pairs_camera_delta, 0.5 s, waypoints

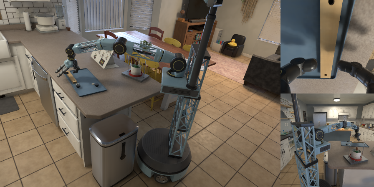R -691 -203 1849, -28 68 68, -81 21 -54, 40, tips 0 -33 158, 30 124 157, 0 31 160, -30 125 157. Base. Camera 923, 10 -85 -52

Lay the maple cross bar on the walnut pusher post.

position x=-1 y=+27 z=+15 rotation rx=-1.1 ry=+0.1 rz=-0.4 grip=-1 thumb thumb_x=+0 thumb_y=+0 thumb_z=+0 index index_x=+0 index_y=+1 index_z=+0 middle middle_x=+0 middle_y=+0 middle_z=+0 ring ring_x=+0 ring_y=+0 ring_z=+1 | base forward=+0 left=+0 turn_left=+0.0
